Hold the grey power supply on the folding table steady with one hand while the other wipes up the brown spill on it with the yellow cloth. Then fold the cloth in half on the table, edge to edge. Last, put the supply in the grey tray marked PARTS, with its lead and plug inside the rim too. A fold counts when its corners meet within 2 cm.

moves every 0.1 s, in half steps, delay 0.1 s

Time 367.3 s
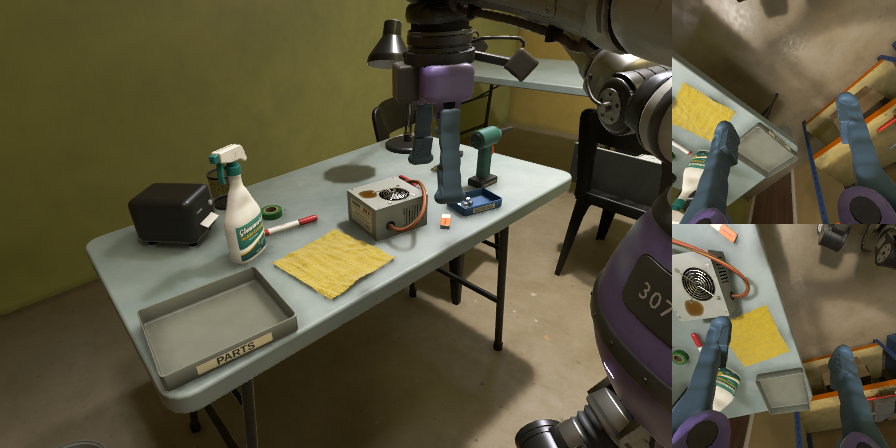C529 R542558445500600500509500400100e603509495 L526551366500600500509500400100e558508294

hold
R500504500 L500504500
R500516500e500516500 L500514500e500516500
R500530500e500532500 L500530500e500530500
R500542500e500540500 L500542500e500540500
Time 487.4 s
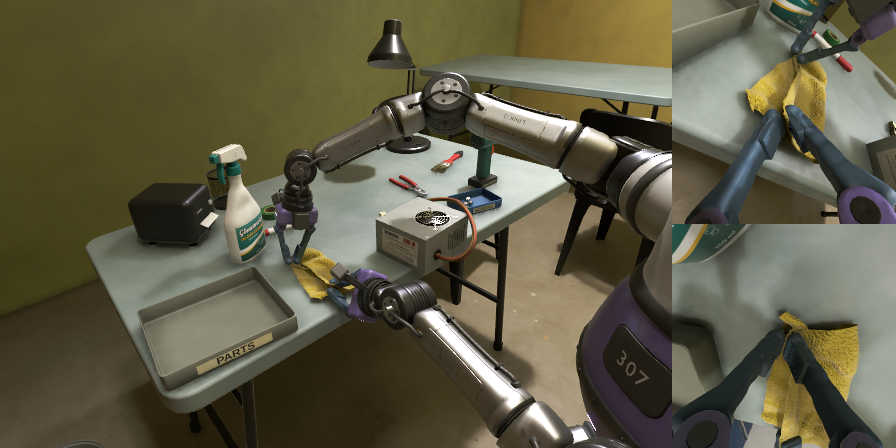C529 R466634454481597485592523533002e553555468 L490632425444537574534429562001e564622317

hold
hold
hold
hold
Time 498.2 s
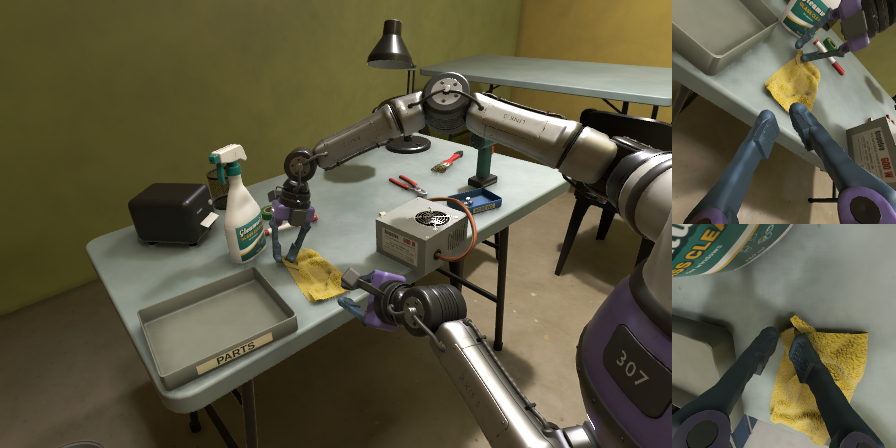C529 R462632454473594479588533534014e553555468 L497622407445540573526425561013e560621297

R500476500493500507500
R508470501
R514464503498500504500
R520462502
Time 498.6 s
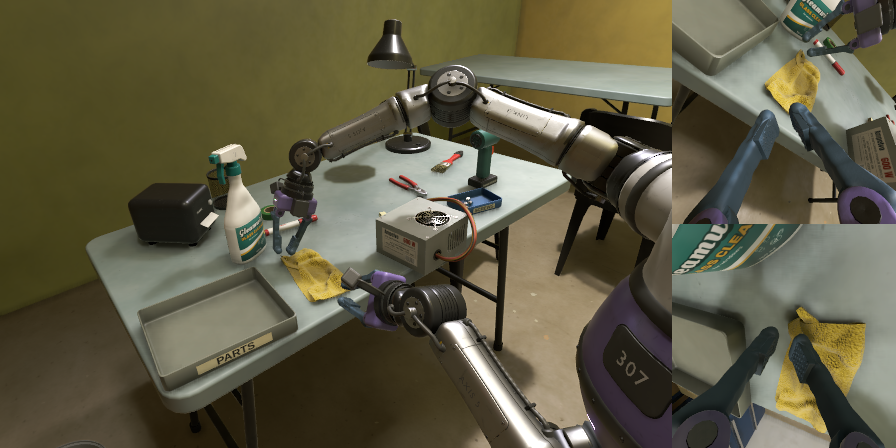C529 R463627454469592476587538533014e556552472 L497622407445540573526425561013e560621297

R521468504
R510484503
hold
hold
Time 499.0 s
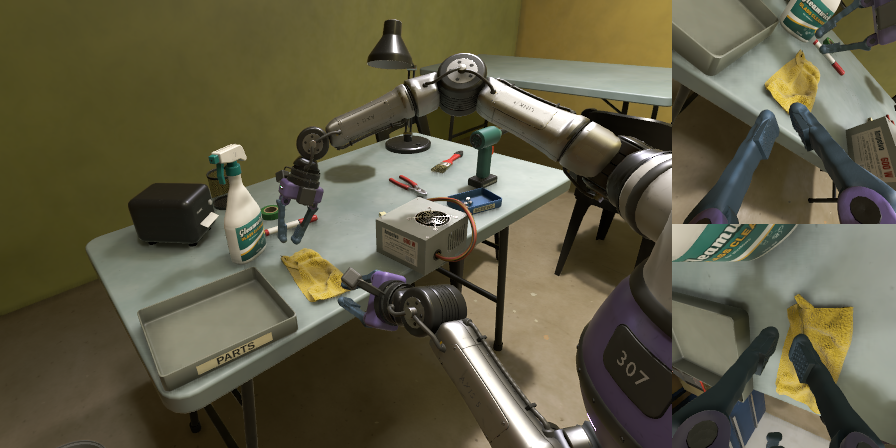C529 R466621455468591475586539533014e561548475 L497621407445540573526425561013e560621297

hold
R500498500 L500498500
R500492500e500494502 L500492500e500494502
R500480500e500484502 L500482500e502484502
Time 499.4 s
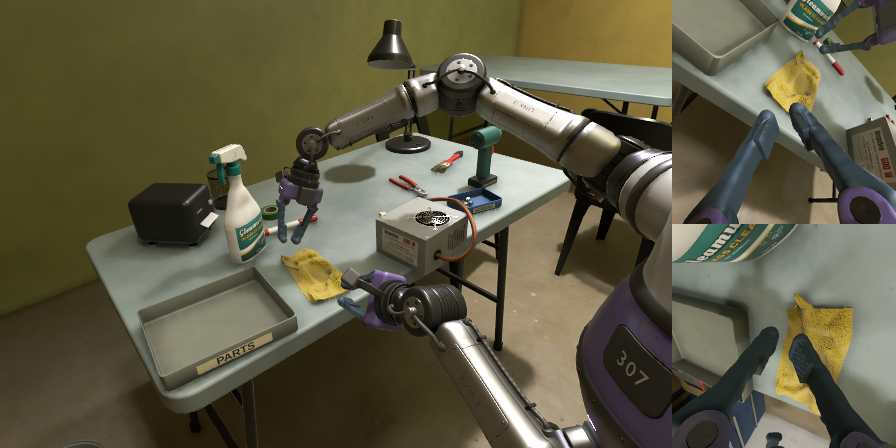C529 R466621455468591475586539533014e561548474 L497621407445540573526425561013e560621297

R502470500e500472500 L502470500e500470502
R500462500e500462500 L500462500e498462502
R500452500e500456498 L500454500e498456502
R500450500e500456498 L500450500e498454502
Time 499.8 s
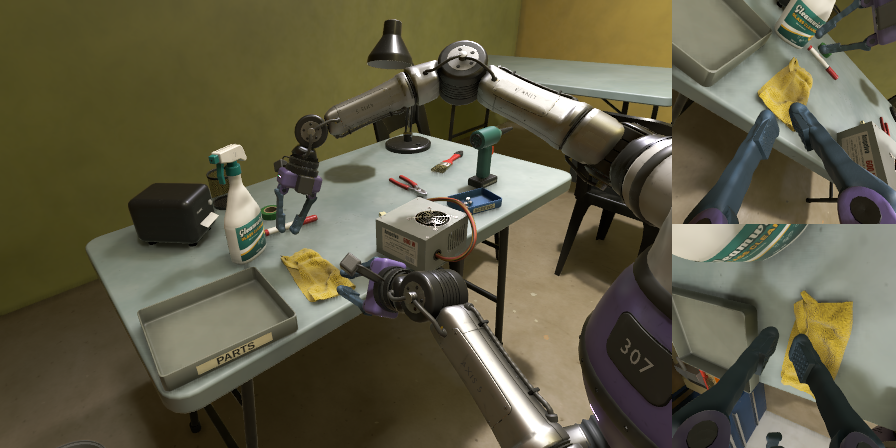C529 R466613455468591475586539533014e561542475 L497614407445540573526425561013e560615297

R500456500e500458500 L500454500e498456500
R500460500e500460500 L500460500e500458500
R500462500e500460500 L500462500e500460500
R500460500e500460500 L500460500e500460502
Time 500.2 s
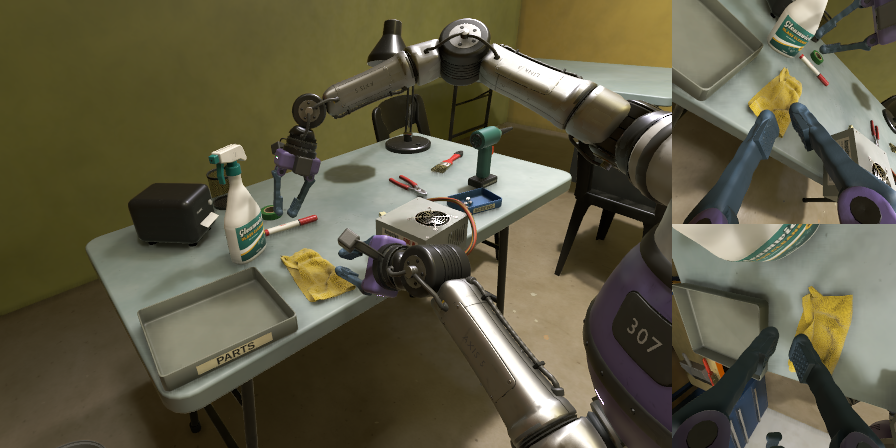C529 R466603455468591475586539533014e561532475 L497604407445540573526425561013e560606297

R500458500e500460500 L500458500e500458502
R500458500e500458500 L500458500e500458500
R500458500e500458498 L500458500e500458500
R500462500e498460498 L500462500e500460500
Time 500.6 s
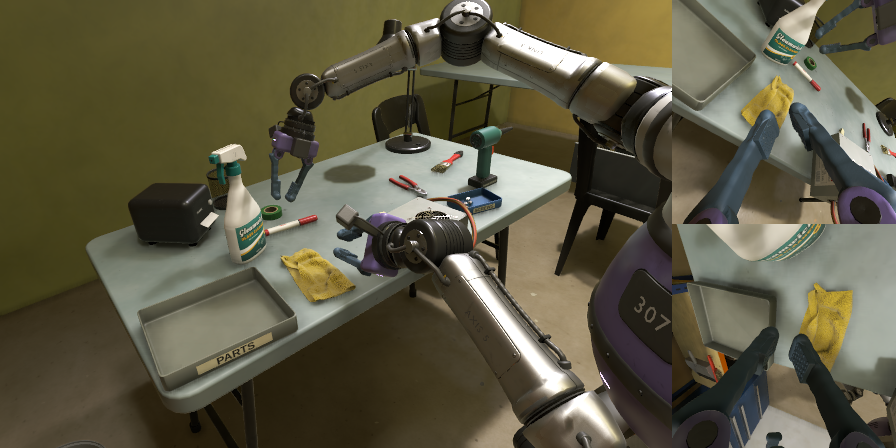C529 R466594455468591475586539533014e561523475 L497594407445540573526425561013e560596297

R500462500e498462500 L500462500e500460500
R500460500e500460500 L500460500e500458500
R500458500e500458500 L500458500e500458502
R500458500e500460500 L500460500e500458502
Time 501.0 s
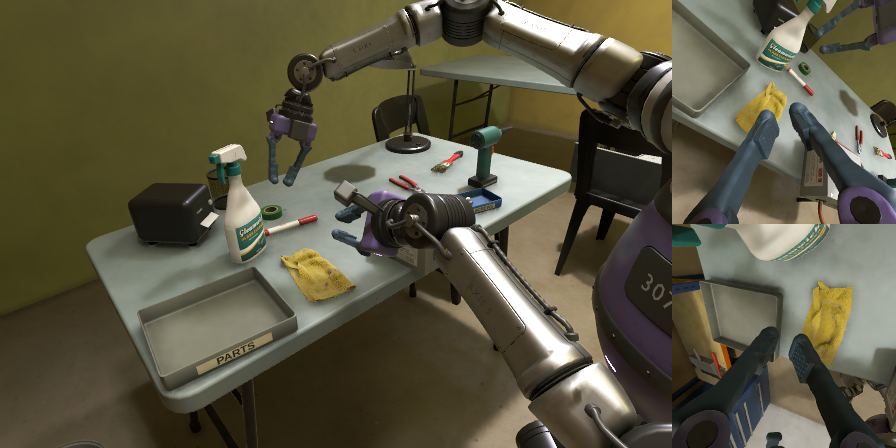C529 R466586455468591475586539533014e561514475 L497587407445540573526425561013e560587297

R500458500e500460500 L500460500e500460502
R500460500e500460500 L500460500e500460500
R500466500e498462500 L500464500e502462500
R500476500e496468500 L500474500e504466500
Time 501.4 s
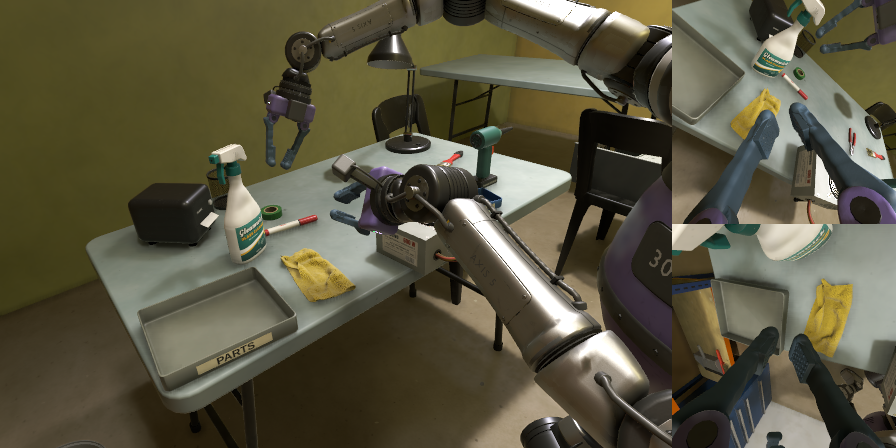C529 R466576455468591475586539533014e561505475 L497576407445540573526425561013e560578297

R500488500e498482500 L500488500
Re500496500
hold
hold
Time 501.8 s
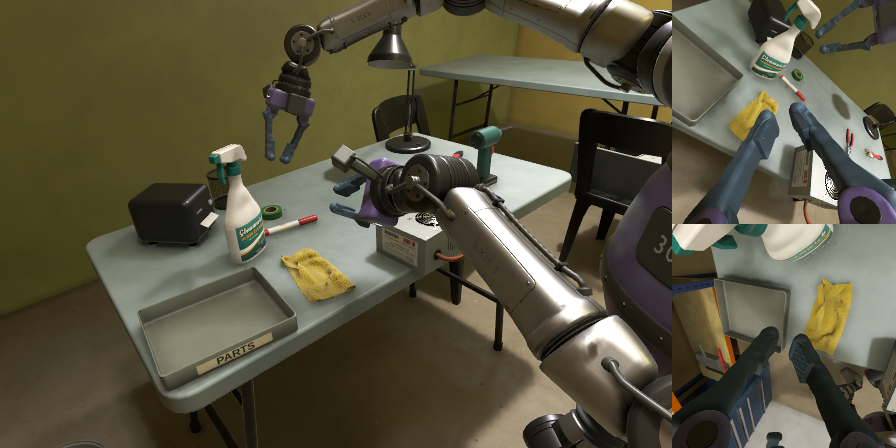C529 R466574455468591475586539533014e561501475 L497574407445540573526425561013e561574297

hold
hold
Re497492494
Re494482484
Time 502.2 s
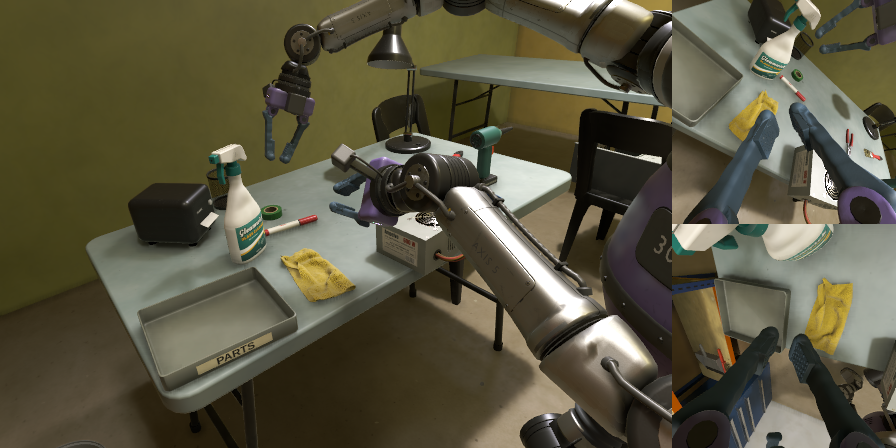C529 R466573455468591475586539533014e561501475 L497574407445540573526425561013e560574297

Re492476477
Re491474473
Re491476473
R502500500500500500540e493478475
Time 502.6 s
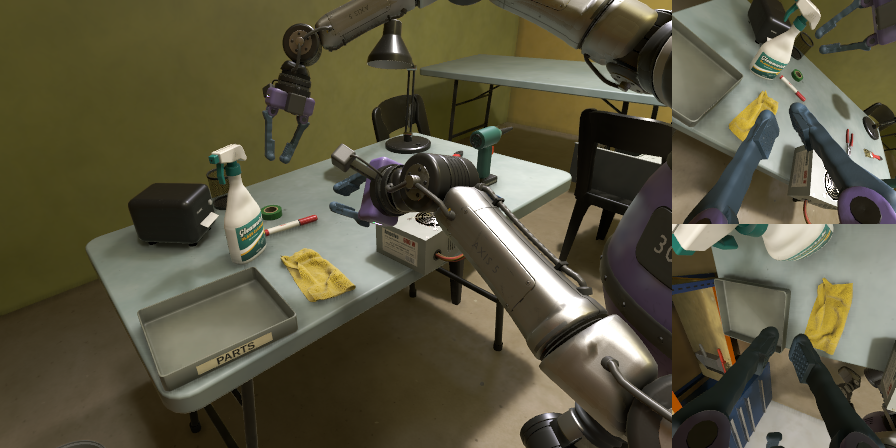C529 R466573455468591475586539533014e559496470 L497574407445540573526425561013e560574297

R517504508499504506540e516472498 L509512487499502508500
R534510519500508518540 L519526474498508516500
R553516527501514526540 L526536461496512524500
R563518530499516530540 L532542455497512530500
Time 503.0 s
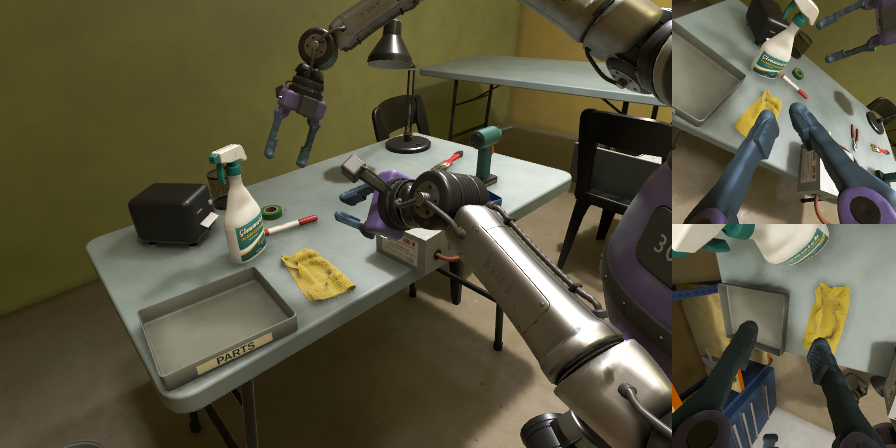C529 R471575457459588477583547529056e563490470 L499578403444536575534428560013e562576293

R570520533499516532536 L535548452497514532500
R570522533499518534500 L535548452497514532500
R569522531499518534500 L535548452497514532500
R569520531499516532500 L535548452497514532500
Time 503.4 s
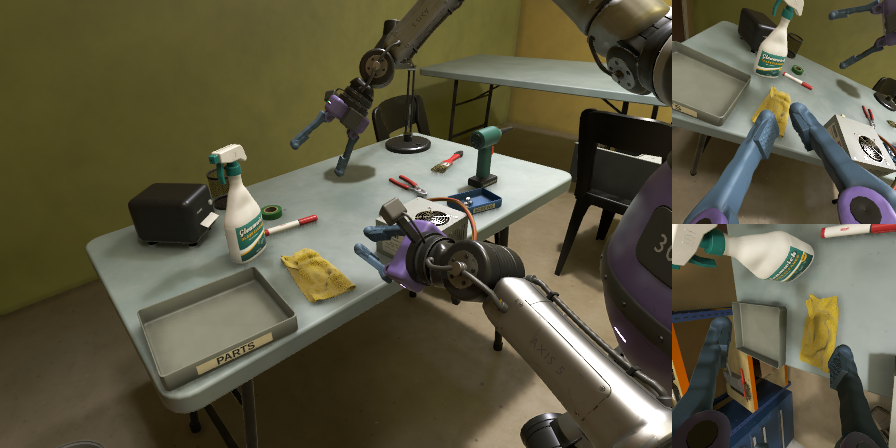C529 R487580465435574484572567518100e579485481 L507588392445524580557441558013e570584278

R567518525501516532500 L535548452497514532500
R564518518499518534500 L536548454497516530500
R566518501499518534500e529532531 L535548452497516530500
R571518483499518534500e517540528 L535548452497514532500
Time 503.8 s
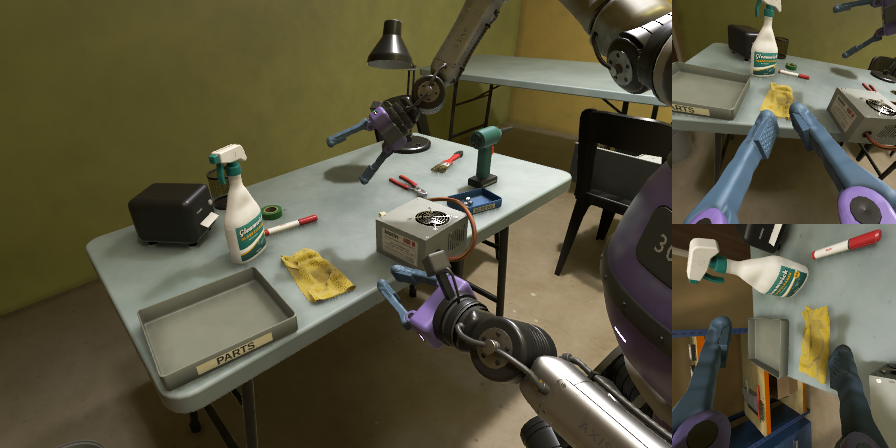C529 R502584469417555493554583509100e592488490 L515599382449513585575459551013e579588265

R570516459499518534500 L535548452499514532500
R568514441501518532500 L535548452497514530500
R557510446501516526500 L528540461497512526500
R542506458500512520500 L521528472500508520500
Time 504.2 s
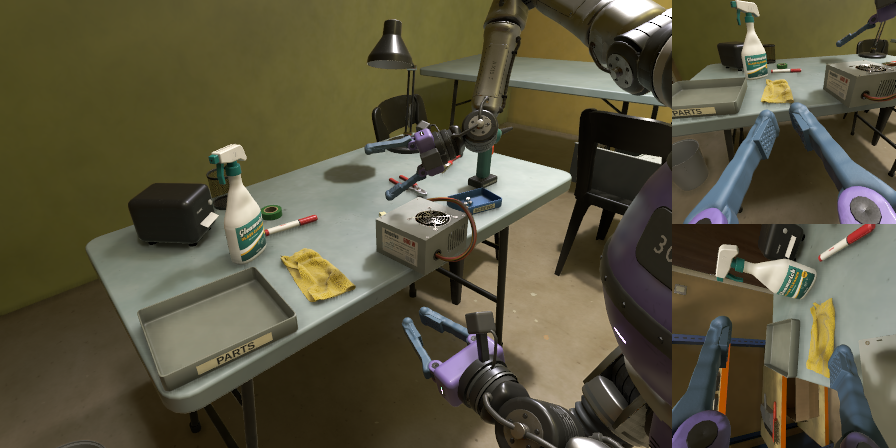C529 R517587459406534505534594504100e594503498 L523610371456504590588479543013e590591256

R532506463500508518500 L518522478499506514500
R531506465500506516500 L516522480499506514500
R533506467500508516500 L514520478499506514500
R536506462500510518500e606664493 L516520478497506512500e509498489
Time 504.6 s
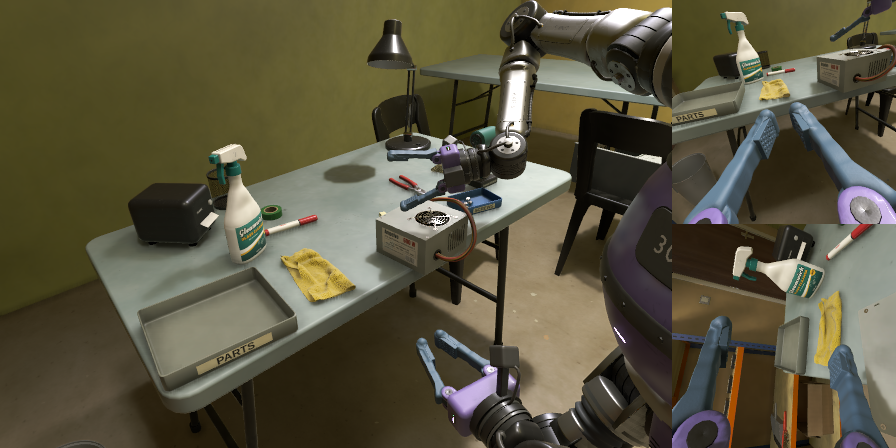C529 R525588451403521511521598502100e604529505 L527615366461499592592491539013e595593254

R540508458500510520500e576640472 L516520480497506512500e507496489
R541510450500508520500 L512520483499506512500e508500495
R551524445500508518500e571622443 L507512489e506502497
R564540441500508518500 L504504496500500502500e502502498
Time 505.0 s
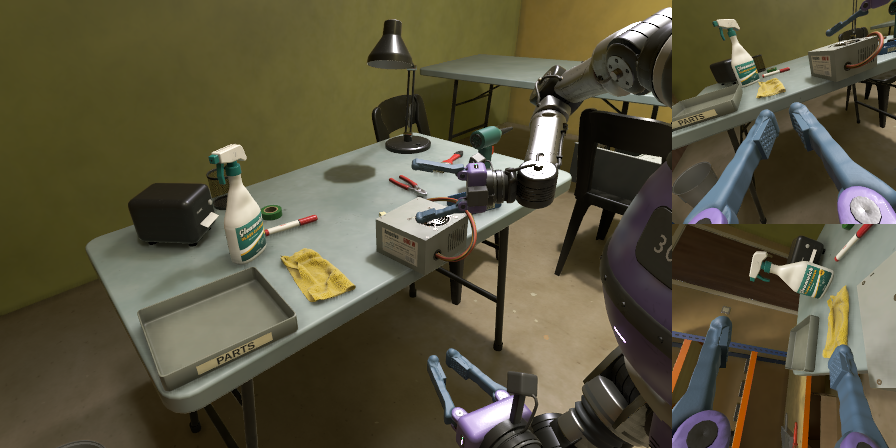C529 R534591441402507519507600501100e623561500 L530619362465497594594499535013e597593252

R569556443499506512500
R567568447
R564576455
R561578464
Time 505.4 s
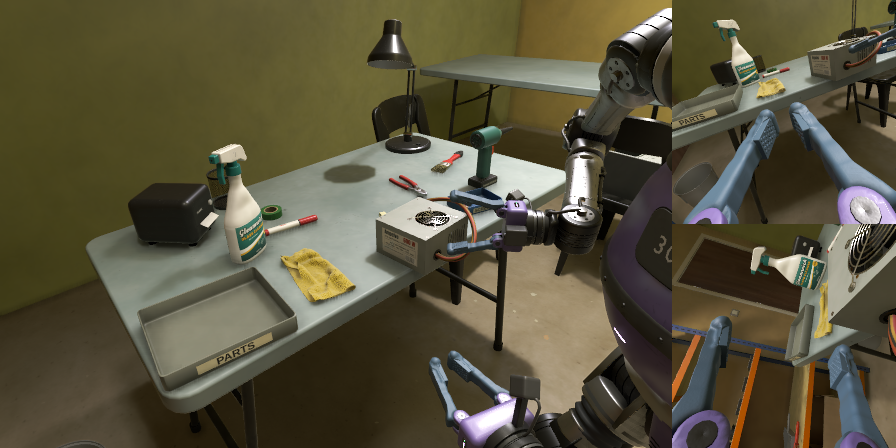C529 R549604429403500523500600500100e638581486 L530619362465497594594500535013e598593252

R549572483500498500500
R534564503
R524556516
R518548520
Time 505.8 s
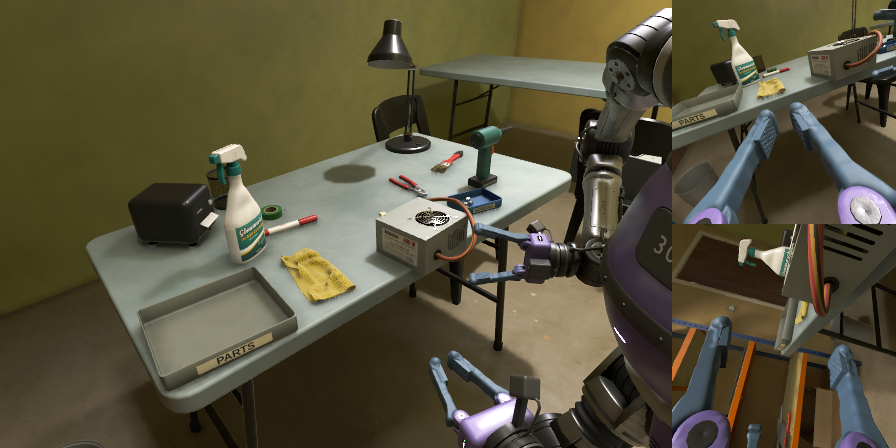C529 R559619426402500522500600500100e644585480 L530619362465497594594500535013e597593252

R509530513
R503510506
hold
hold
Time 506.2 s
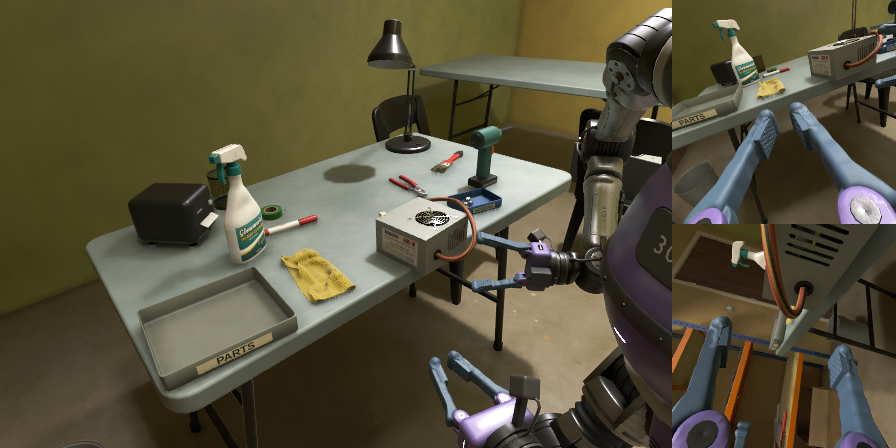C529 R561624429402500522500600500100e644585480 L530619362465497594594500535013e597593252

R485500516
R471502533
R464502544
R466502546
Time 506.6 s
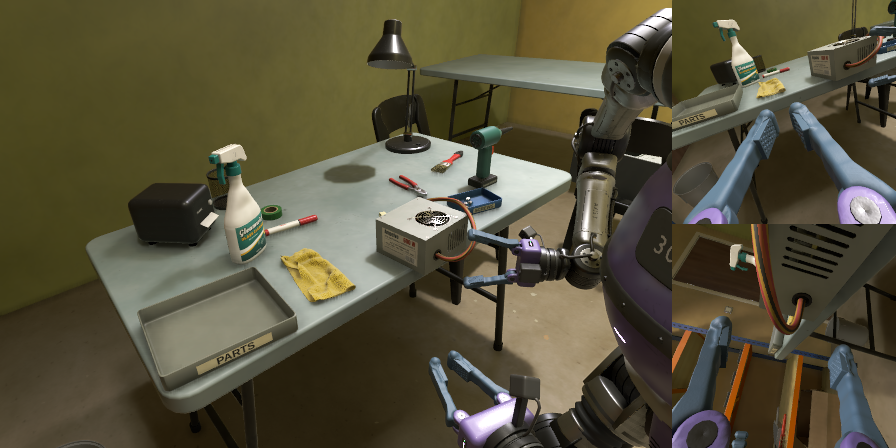C529 R557625434402500522500600500100e642584482 L530619362465497594594500535013e597593252

R472504545
R478504540
R483504534e482484516
R485502528
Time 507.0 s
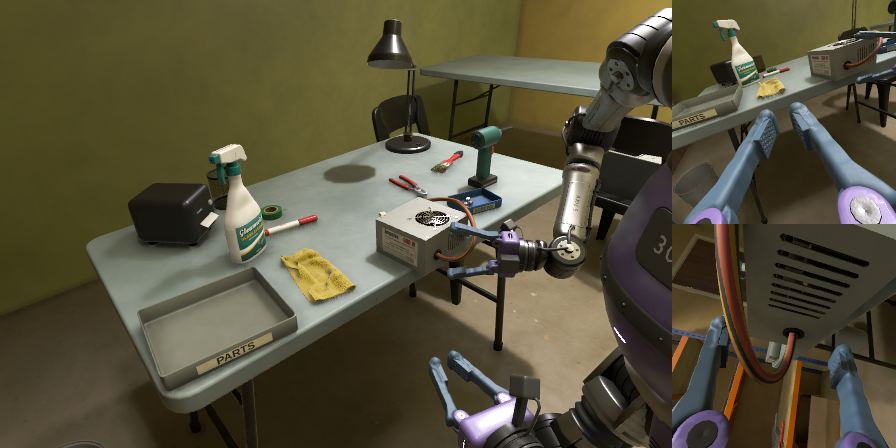C529 R551625443402500522500600500100e638580487 L530619362465497594594500535013e598593252

R484502524
R486500520
R491500513500502500500
hold
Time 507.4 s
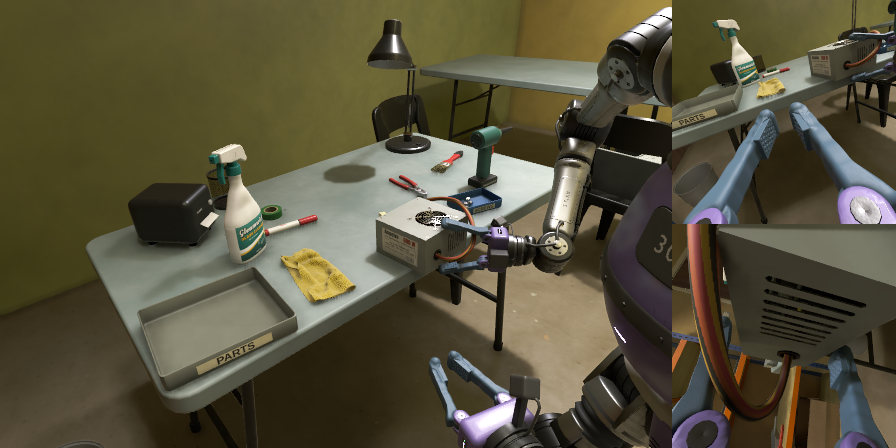C529 R548625448402500522500600500100e635577489 L530619362465497594594500535013e598593252

R500500500
hold
R500500500500500500460
R500500500500500500460
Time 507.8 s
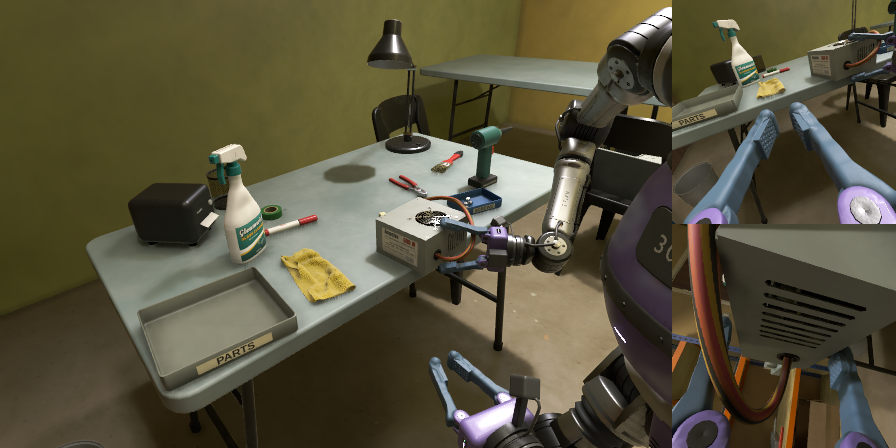C529 R548625448403500523500600500100e635577489 L530619362465497594594500535013e598593252

R500500500500500500460
R500500500500500500490
R500500500500500500490
R500500500500500500490
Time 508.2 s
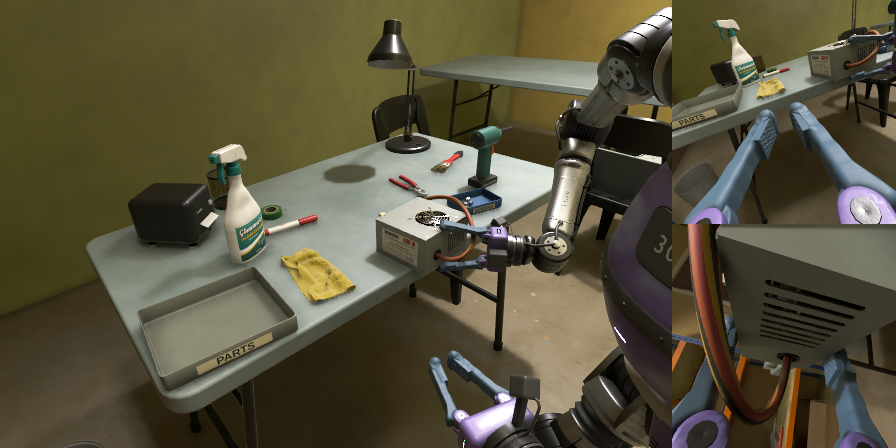C529 R548625448403500523500600500087e636577489 L530619362465497594594500535013e598593252

hold
hold
hold
hold
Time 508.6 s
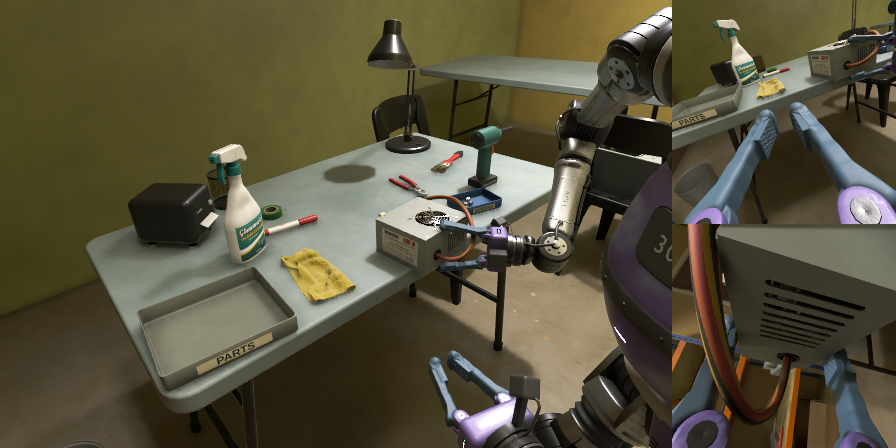C529 R548625448403500523500600500087e636577489 L530619362465497594594500535013e598593252

R496492502493500495500
R495480507487500487500
R489470511478500482500
R485464516476500478500
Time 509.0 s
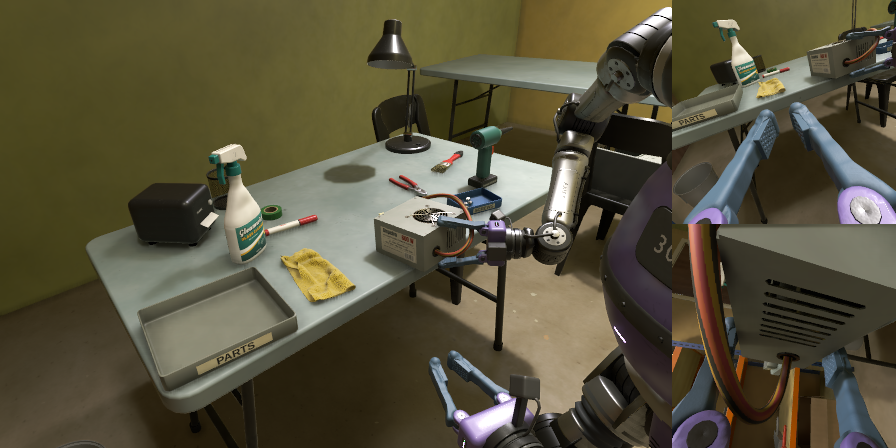C529 R547623449403508523507600493087e635574492 L530619362465497594594500535013e598593252

R484462518474500479500
R484458518474498479500
R484460520474500479500
R482464520476500480500
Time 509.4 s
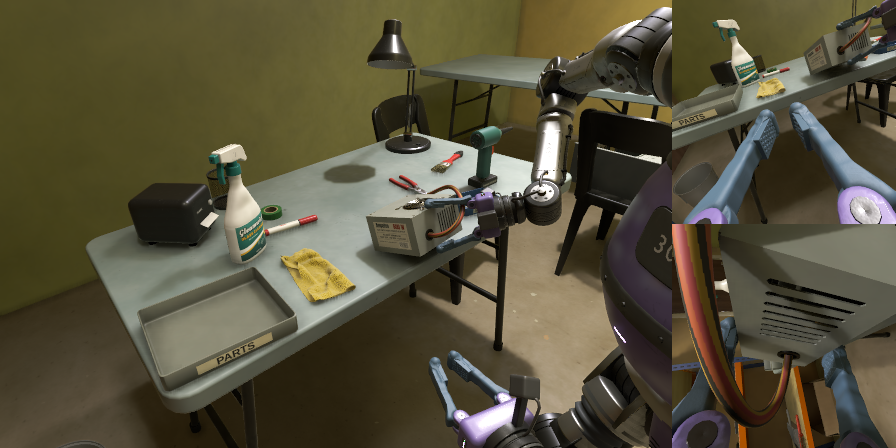C529 R544615453407531518525593473086e626556502 L530619362465497594594500535013e598593252

R480468520476500480500
R478470520474500479500e368340487
R476472523474500479500e392340467
R477476528476500476500e433360454
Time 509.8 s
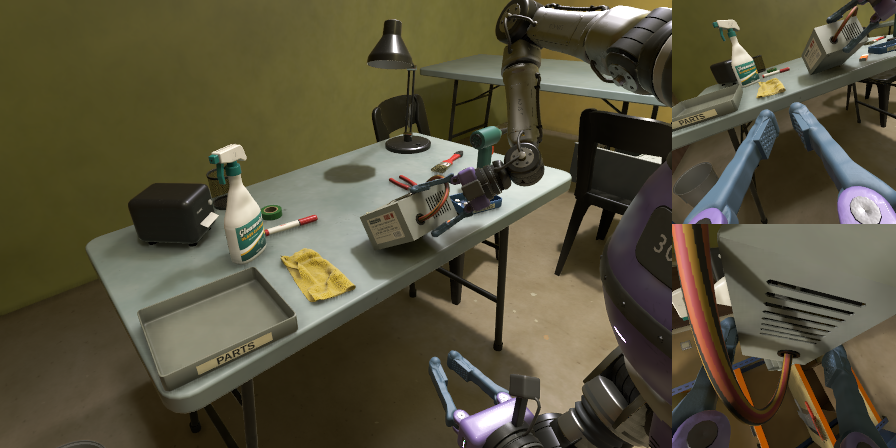C529 R539608457413549509540579455086e601525504 L530619362465497594594500535013e598593252

R475480533476500476500e467380455
R473484533476500476500e492402461
R473488535476500476500e511428471
R473490533474500477500e526454483
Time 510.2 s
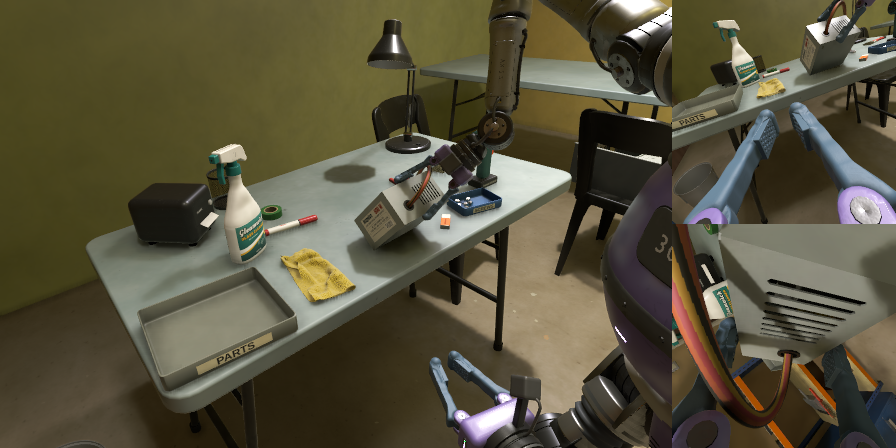C529 R534604462423563499552563442086e592497495 L530619361465496594594500535013e598593252

R473494533474502477500e538480500
R475496533474502477500
R477496530474500479500
R479496526476500478500
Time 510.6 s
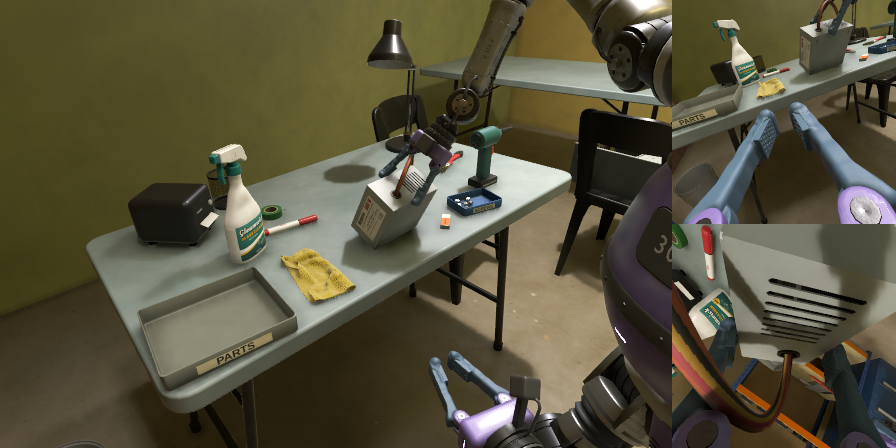C529 R527601470438577483563535431086e601491494 L530619361465497594594500535013e598593252

R480494518476502478500
R483490510474502479500
R486486503478500484500
R488486503485498489500
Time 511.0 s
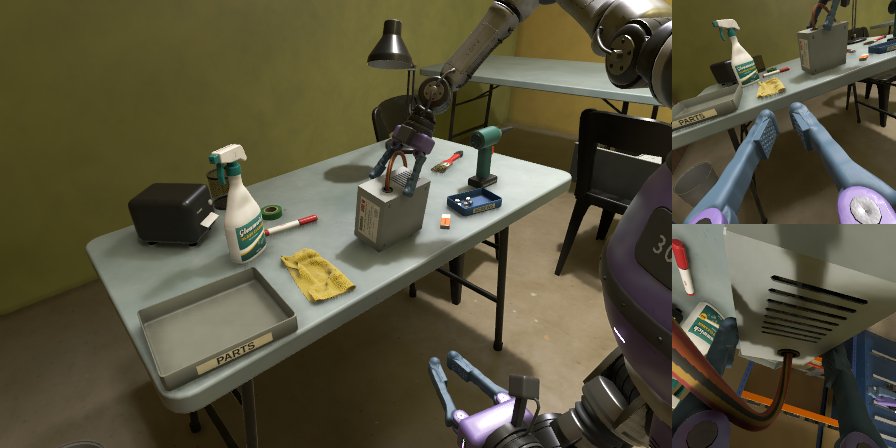C529 R524600474452581468566509425086e609500500 L530619362465497594594500535013e597593252

R492488501493500495500
hold
R500494500
hold
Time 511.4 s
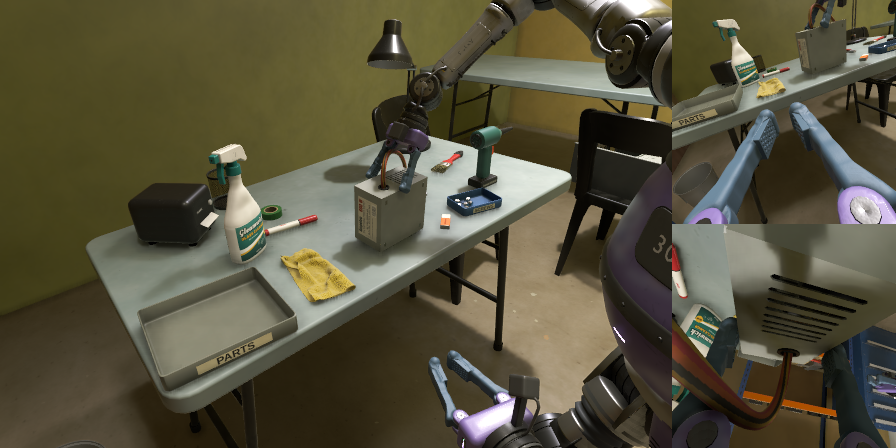C529 R522599474455582464566504425086e609503501 L530619362465497594594500535013e597593252

R500496500498498500500
R500500502496498498500
R500504504494500497500
R499506506492500497500
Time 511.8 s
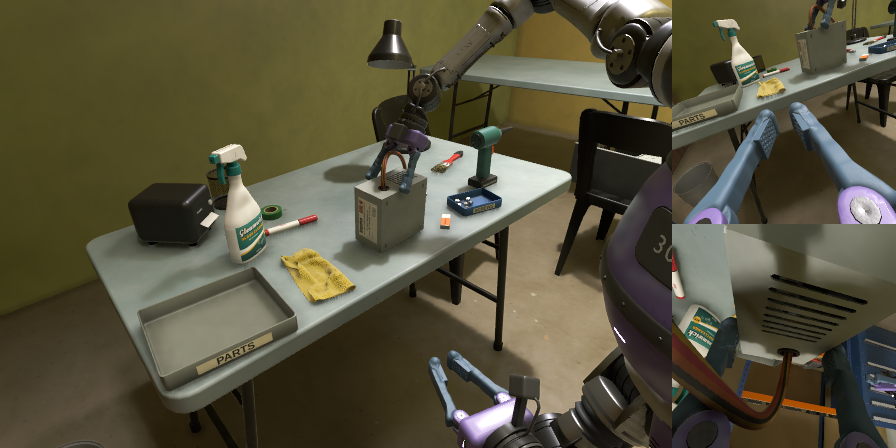C529 R522600475456582462567502426086e609504501 L530619362465497594594500535013e598593252

R498506504492500497500
R500502504
hold
R502498500
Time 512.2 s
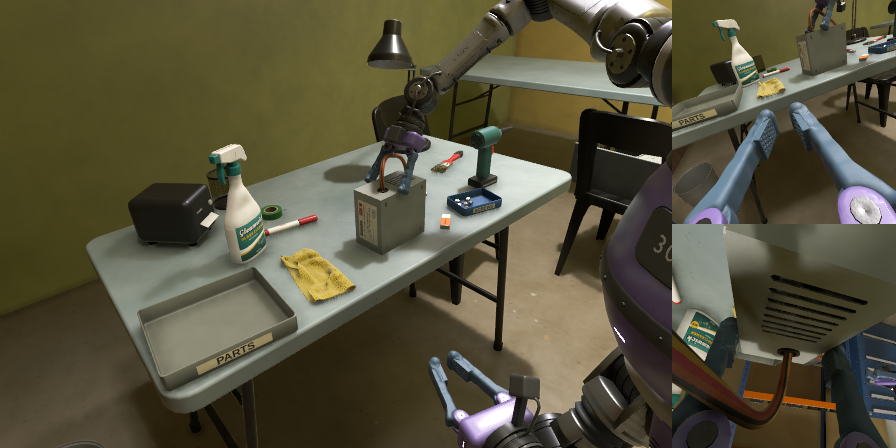C529 R522602476458581459567497426086e609508503 L530619362465497594594500535013e598593252

hold
hold
Re511516505
Re517528508
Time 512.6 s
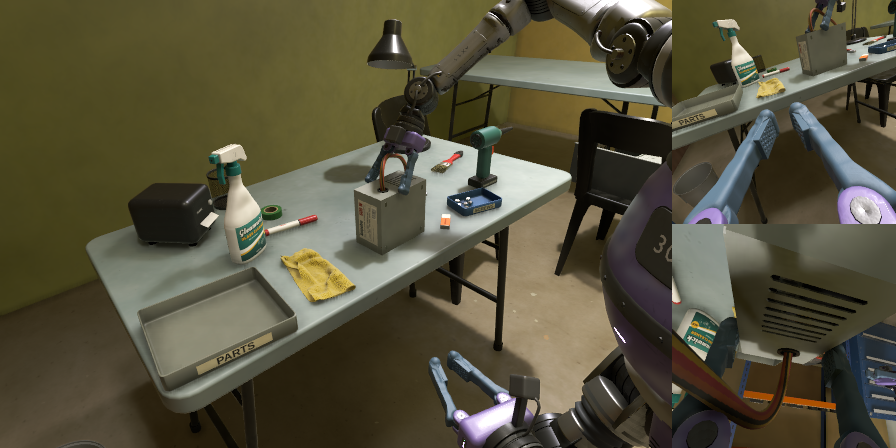C529 R522602476458581459567497426086e609508503 L530619362465497594594500535013e598593252

Re517530508
Re519530508
hold
Re513524505
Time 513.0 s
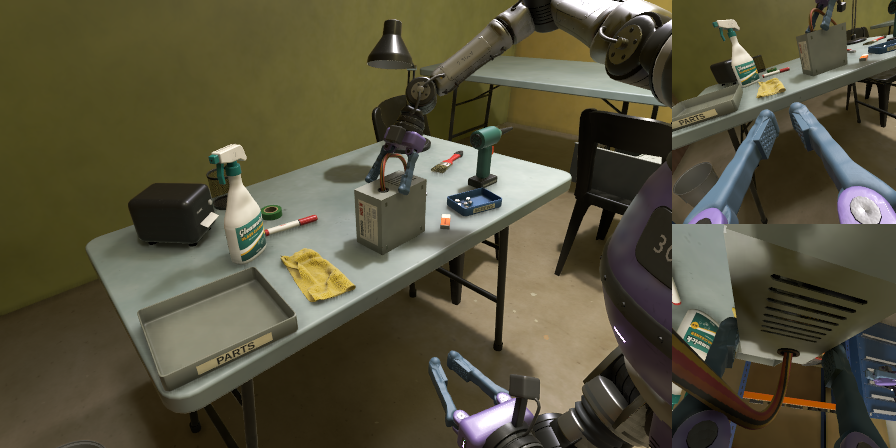C529 R522602476458581459567497426086e613514504 L530619362465497594594500535013e598593252

hold
Re508522503
Re510520503
Re512518503
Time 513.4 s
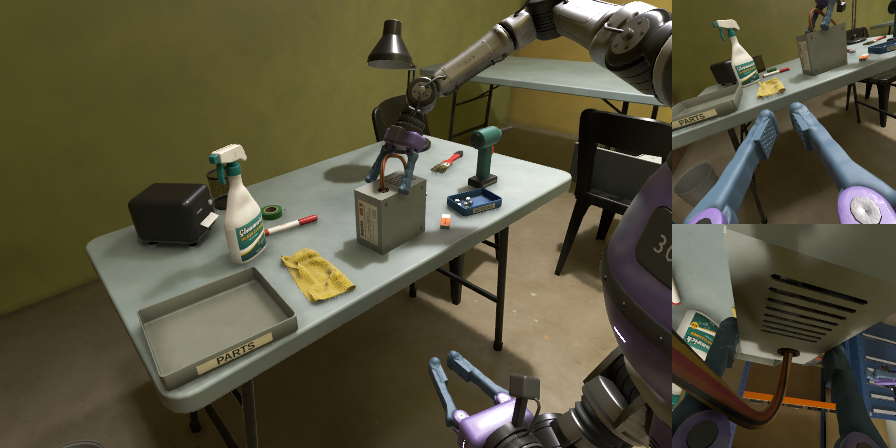C529 R522602476458581459567497426086e615519505 L530619362465497594594500535013e598593252

Re510520503
hold
Re506516501
hold
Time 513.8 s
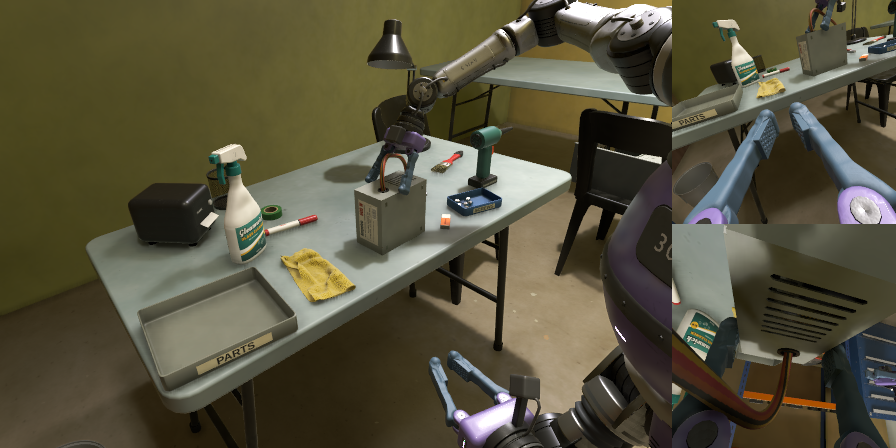C529 R522602476458581459567497426086e617522506 L530619362465497594594500535013e598593252

Re510518503
hold
Re506516501
Re508520501 Le500502498
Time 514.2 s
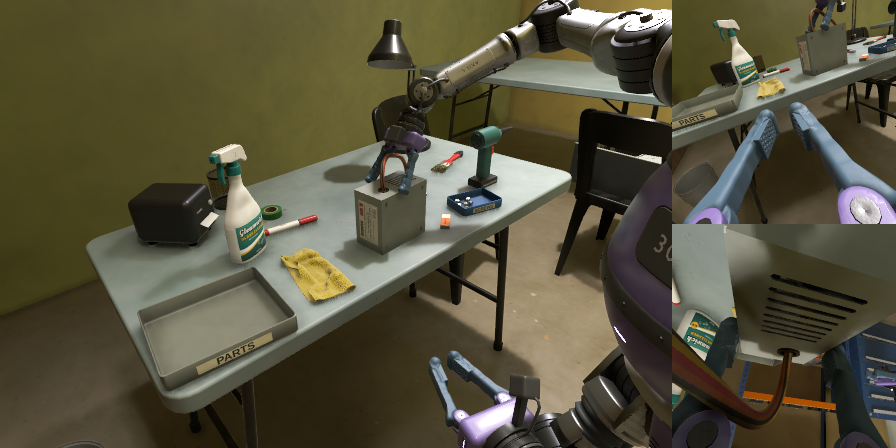C529 R522602476458581459567497426086e619526506 L530619362465497594594500535013e598593252

hold
Re506516499 Le500496500
hold
Re506520499 Le500500502
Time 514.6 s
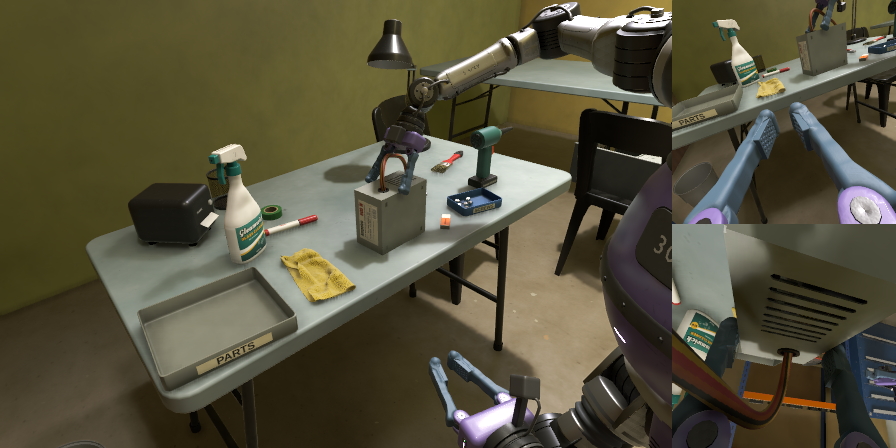C529 R522602476458581459567497426086e620530506 L530619362465497594594500535013e597593252

Re508524497
Re508524497
Re508518499
Re506520497
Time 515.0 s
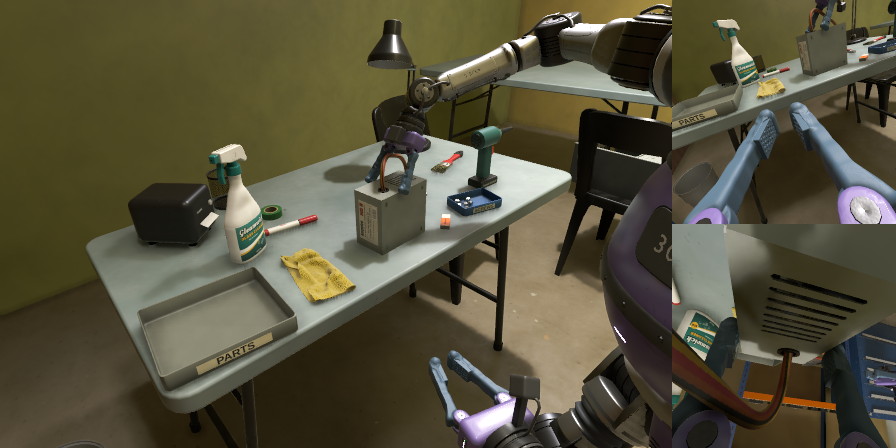C529 R522602476458581459567497426086e622534506 L530619362465497594594500535013e598593252

Re508526497
Re510526497
Re506532495
Re508532495
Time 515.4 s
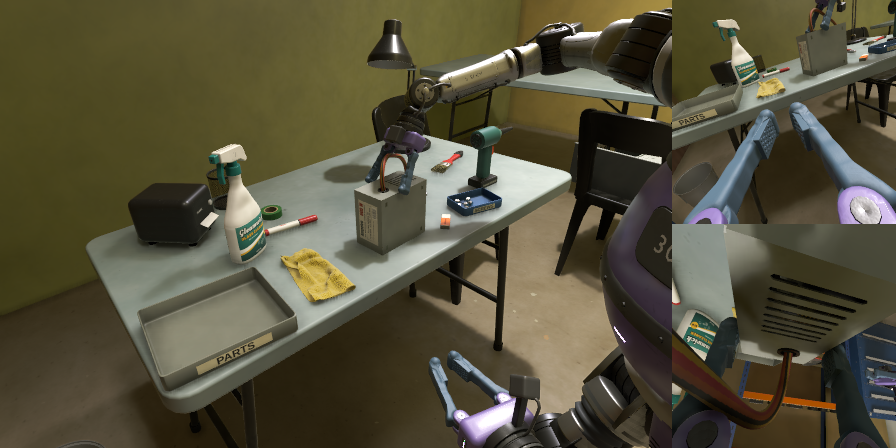C529 R522602476458581459567497426086e623539506 L530619362465497594594500535013e597593252

Re507538493
Re507536493
hold
hold
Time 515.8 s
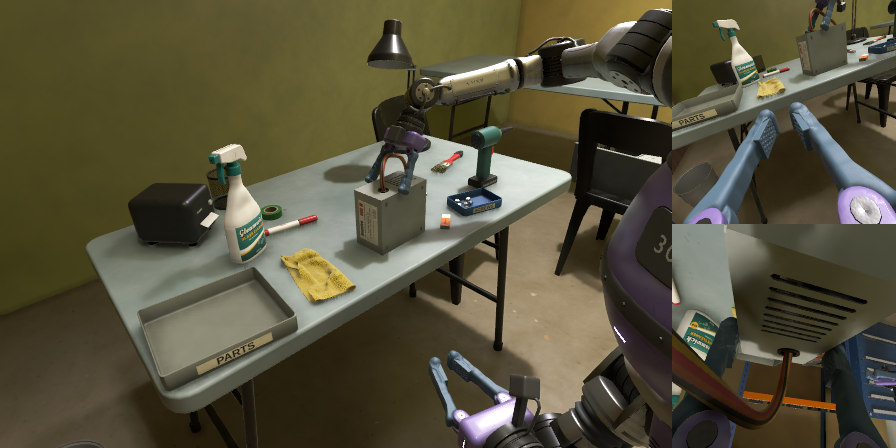C529 R522602476458581459567497426086e624546504 L530619362465497594594500535013e597593252

hold
R500500500500500500514
hold
hold
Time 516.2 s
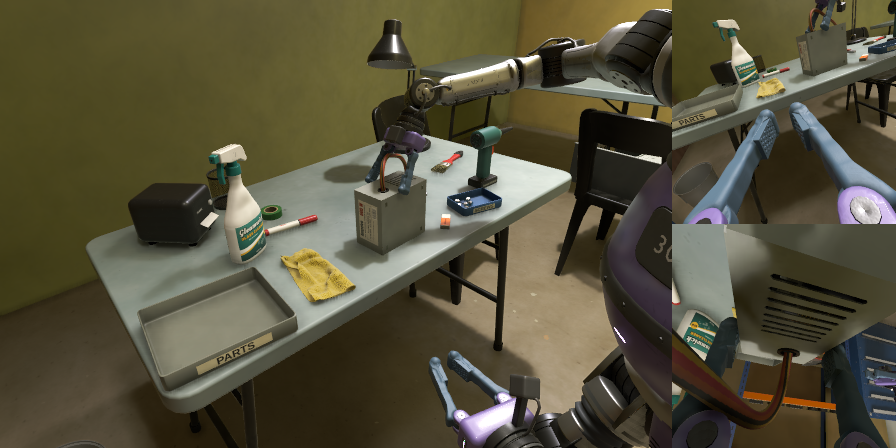C529 R522602476458581459567497426087e624546504 L530619362465497594594500535013e597593252

hold
R500508498
R498512496500502500500
R498516496502502502500
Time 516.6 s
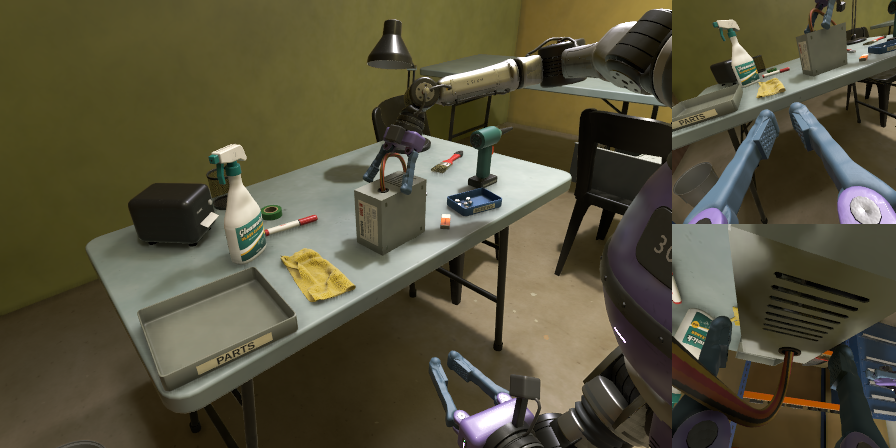C529 R522602476458581459567497426100e624546504 L530619362465497594594500535013e597593252

R495520494504502502500e494488503
R497518494e488484503
R500512496e494488503
R500510500500500500500
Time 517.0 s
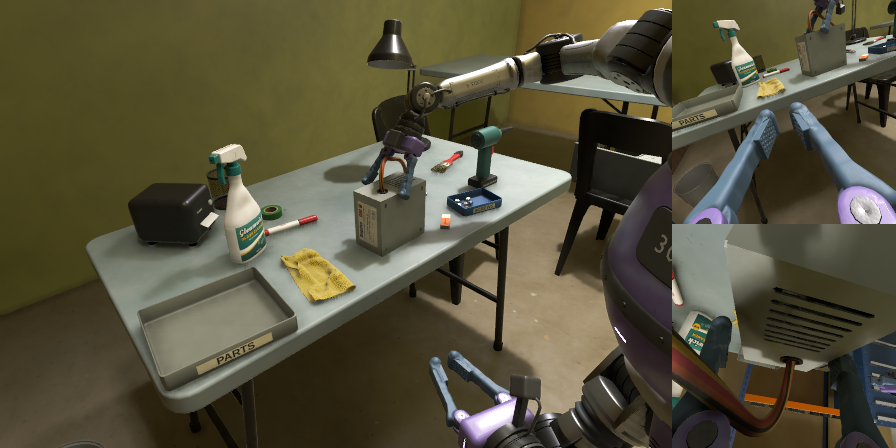C529 R521604475456581462566500425100e623544505 L530619361465497594594500535013e598593252

hold
hold
R500508500500500498460
R500508500500500500460
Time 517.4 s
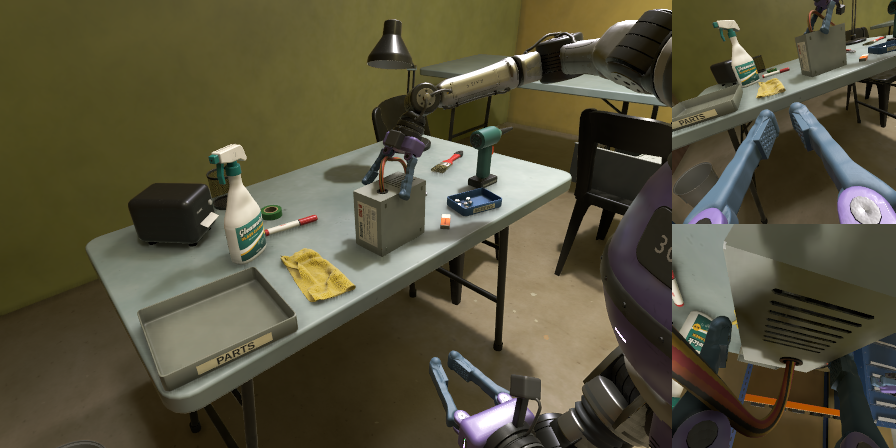C529 R521604475456582462565500424100e623544505 L531619362465497594594500535013e598593252

R500508498500500500460
R500508500500500500460
R500508500498500500490
R500508500498500500490
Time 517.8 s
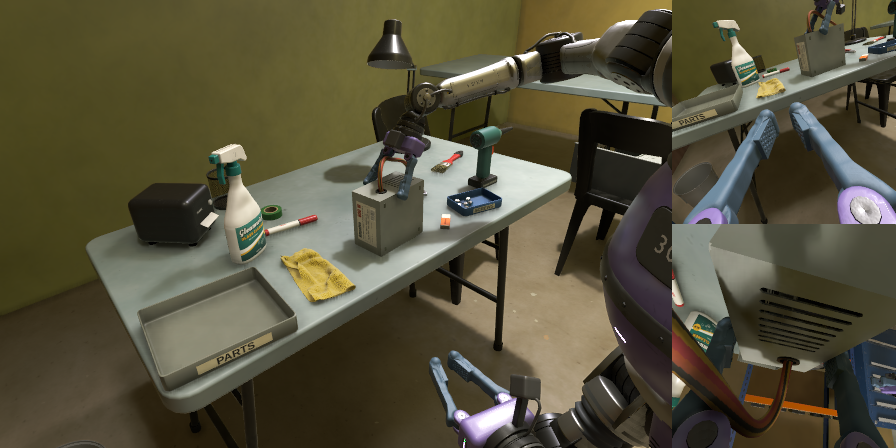C529 R521604475456582463565501424090e623544505 L530619362465497594594500535013e597593252

R500508500500500498490
hold
hold
hold
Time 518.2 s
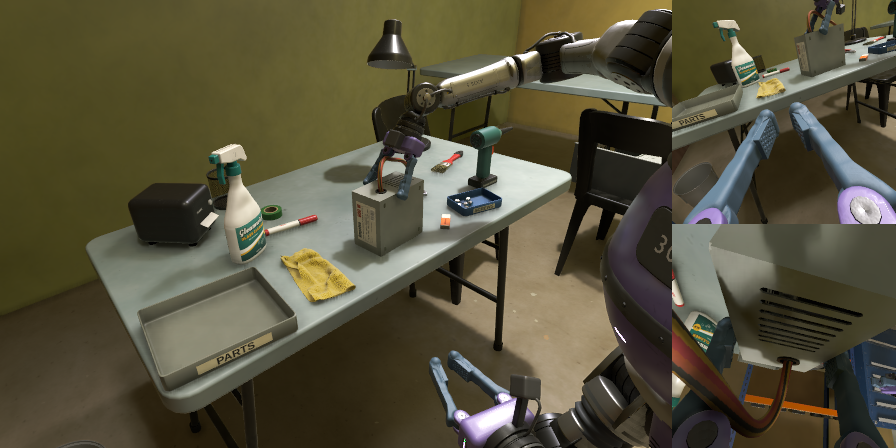C529 R521604475456582463565501424090e623543505 L530619362465497594594500535013e597593252

hold
R500502500
R500494500
R500488500e502490502
